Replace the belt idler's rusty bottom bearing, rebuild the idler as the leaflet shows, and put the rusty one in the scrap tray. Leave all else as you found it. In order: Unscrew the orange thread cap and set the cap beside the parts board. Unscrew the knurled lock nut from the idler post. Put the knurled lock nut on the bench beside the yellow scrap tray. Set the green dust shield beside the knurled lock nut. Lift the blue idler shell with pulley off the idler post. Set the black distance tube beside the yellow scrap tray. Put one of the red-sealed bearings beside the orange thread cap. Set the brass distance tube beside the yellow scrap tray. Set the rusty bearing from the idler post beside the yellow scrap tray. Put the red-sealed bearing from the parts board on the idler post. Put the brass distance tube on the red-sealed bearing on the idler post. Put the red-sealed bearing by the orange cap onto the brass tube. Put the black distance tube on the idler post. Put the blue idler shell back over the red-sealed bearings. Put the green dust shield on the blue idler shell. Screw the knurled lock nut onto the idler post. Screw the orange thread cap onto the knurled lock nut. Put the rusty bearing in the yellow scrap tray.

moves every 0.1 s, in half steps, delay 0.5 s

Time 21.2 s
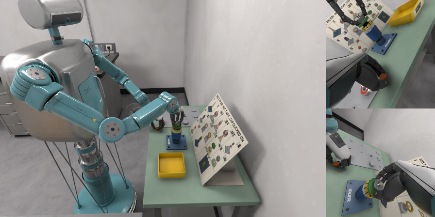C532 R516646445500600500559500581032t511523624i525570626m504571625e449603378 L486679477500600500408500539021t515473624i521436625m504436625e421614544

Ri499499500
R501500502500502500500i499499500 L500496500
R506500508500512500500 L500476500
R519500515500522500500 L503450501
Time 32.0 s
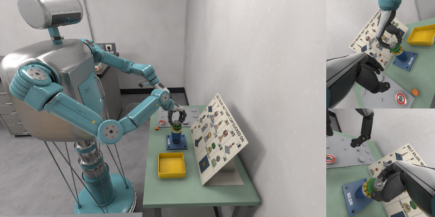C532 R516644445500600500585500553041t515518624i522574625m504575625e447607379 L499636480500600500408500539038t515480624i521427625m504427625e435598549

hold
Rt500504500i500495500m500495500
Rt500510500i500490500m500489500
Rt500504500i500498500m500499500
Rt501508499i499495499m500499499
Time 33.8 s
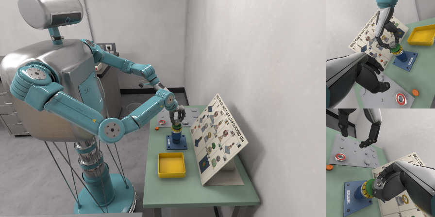C532 R516641445500600499567501574030t515525624i521570625m504569624e450602377 L499636480500600500408500539038t515480624i521427625m504427625e435598549

R459510474500538500500
R458518477500536500500
R458524477500530500500
R455538474500522500500e463528474
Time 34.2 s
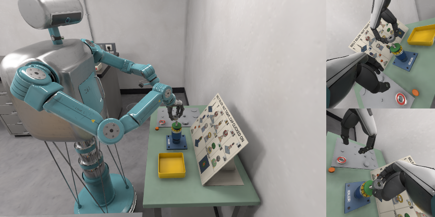C532 R512633442500600500573500568029t515526624i522570625m504569625e448604373 L499636480500600500408500539038t515480624i521427625m504427625e435598549

R447560469
R446582468
R451594472498500501500
R461600478
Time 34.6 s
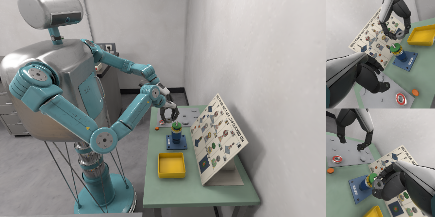C532 R503636437500600500589500546029t515525624i522570625m504569625e440611369 L499636480500600500408500539038t515480624i521427625m504427625e435598549

R473600483
R483594489
R492582493
R496566497
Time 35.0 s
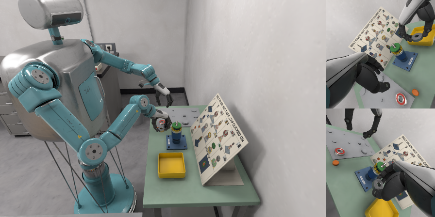C532 R492650431500600500592500539029t515525624i522570625m504569625e428618361 L499636480500600500408500539038t515480624i521427625m504427625e435598549

R498546501
R498526501
R500512500
hold
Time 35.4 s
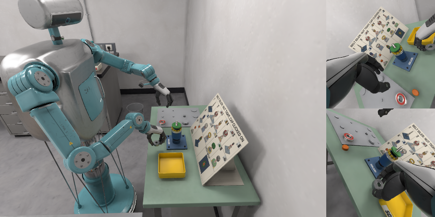C532 R487671428500600500592500539029t515525624i522570625m504569625e420622360 L499636480500600500408500539038t515480624i521427625m504427625e435598549

hold
Rt502513497i499490498
R500502500t501505499i499496499m500498499
R500500500t500499500i500501500m500501500
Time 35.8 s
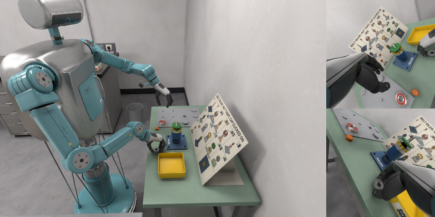C532 R486679428500600500592500540029t515525624i522570625m504569625e419623361 L499636480500600500408500539038t515480624i521427625m504427625e435598549

R500498500t500499500
R500496500t500499500i500502500m500502500
R500490500t500498500i500502500m500503500
R500470500t500495500i500505500m500505500e510492488
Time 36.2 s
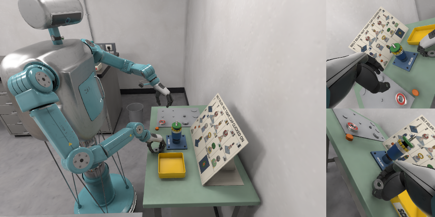C532 R487680428500600500592500540030t515525624i522570625m504569625e419623361 L499636480500600500408500539038t515480624i521427625m504427625e435598549

R502448499t500489500i500510500m500510500
R506424503t500485500i500514500m500515500
R511406508t500486500i499513500m501514500
R519398510
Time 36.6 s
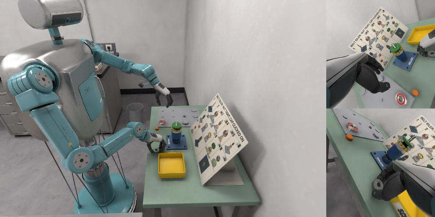C532 R486679428500600500592500539034t515523624i522572625m504571625e419623361 L499636480500600500408500539038t515480624i521427625m504427625e435598549

R526400515
R536402521
R544408526
R556420533e566460542
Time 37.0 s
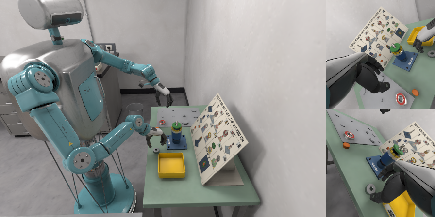C532 R488664429500600500592500539062t515509624i522586626m504586625e423620359 L499636480500600500408500539038t515480624i521427625m504427625e435598549

R567436541
R576458545
R577482547
R563508537
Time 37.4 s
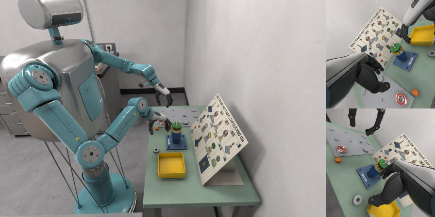C532 R495643433500600500592500540070t515504624i521589626m504589625e434615364 L499636480500600500408500539038t515480624i521427625m504427625e435598549

R543532525
R522556511
R508568502
R500560500
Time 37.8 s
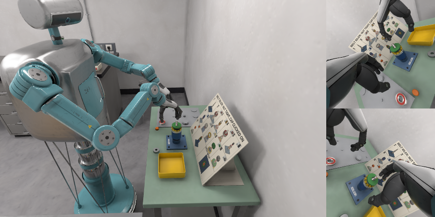C532 R510633442499600499592501540070t515504624i521589626m504589625e447606376 L499636480500600500408500539038t515480624i521427625m504427625e435598549

R500542500
R500522500
hold
hold
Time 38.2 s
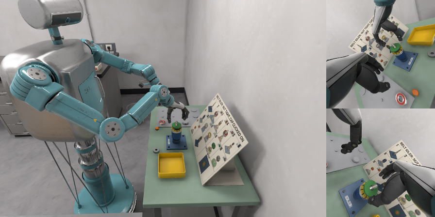C532 R516643445499600499592501539070t515504624i521589626m504589625e447607381 L499636480500600500408500539038t515480624i521427625m504427625e435598549

hold
Rt500507500i500495500m500494500 L500498500t500506500i500494500m500494500
Rt500513500i500489500m500489500 Lt500511500i500488500m500488500
Rt500513500i500489500m500488500 Lt500516500i500484500m500484500
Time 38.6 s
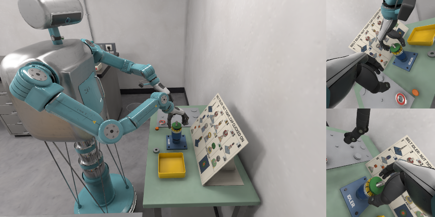C532 R516649445500600500592500540070t515504624i521589626m504589625e445608382 L499636480500600500408500539038t515480624i521427625m504427625e435598549

Rt500510500i500489500m500489500 L500502500t500515500i500485500m500485500
Rt501502500i500499500m500501500 Lm500491500
Rt501509499i500496499m500501499
R500502500t501517498i500492499m500499499
R500498500t501517497m500496499
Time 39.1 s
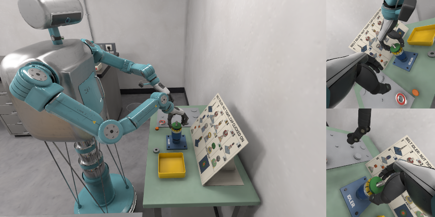C532 R516649445500600500592500539051t515514624i521580626m504580625e445608382 L499636480500600500408500539058t515489624i521416625m504416625e435598549

R500484500t501519497i500488499m500493500
R501468502i499487498m500493499 L502500499
R500446500 L509498486
R494436497 L514496472
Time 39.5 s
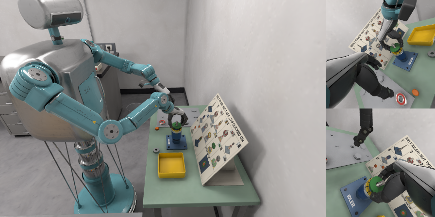C532 R516649445500600500592500539049t515515624i521579625m504579625e445608382 L499636480500600500408500539077t515499624i521407625m504407625e435598549

R479448486 L517496464
R460470476 L519496463
R436500462e472524444 L520496462
R421526454 L519496460
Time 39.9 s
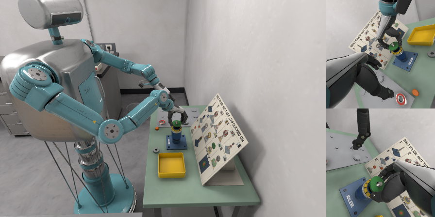C532 R516642445500600500592500539047t515516624i521579625m504578625e447607381 L499636479500600500408500539078t515500624i521407625m504407625e436598548

R420552452 L519496460
R427568457 L520494462
R438586465 L520496465
R451594472 L519496463
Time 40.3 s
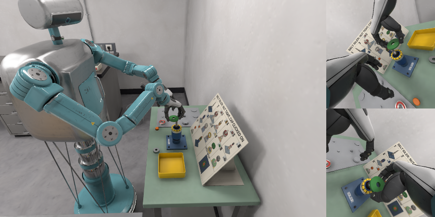C532 R508635440501600500592500539047t515516624i521579625m504578625e444609374 L503635471500600500408500539078t515500624i521407625m504407625e441599541

R466598479 L519496463
R476598485 L519496463
R485586492 L520496462
R493570495 L520496462
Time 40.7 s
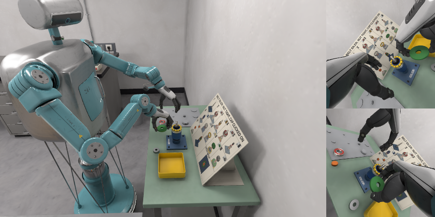C532 R493649431500600500592500539047t515516624i521579625m504578625e431617362 L507634463500600500408500539078t515500624i521407625m504407625e446599533

R496552497 L520498462
R497536499 L519504463
R501518502 L517520468e508496468
L514540475e502504474
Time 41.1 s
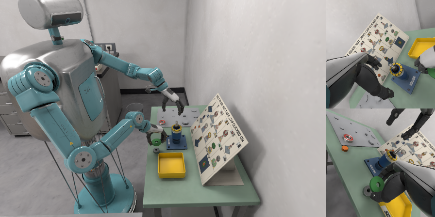C532 R487669428500600500592500539047t515516624i521579625m504578625e421622360 L511634455500600500408500539078t515500624i521407625m504407625e449598524

R500500500 L509562486e492518481
L502580495e483528486
L500582500e481528490
L498576501e483524489
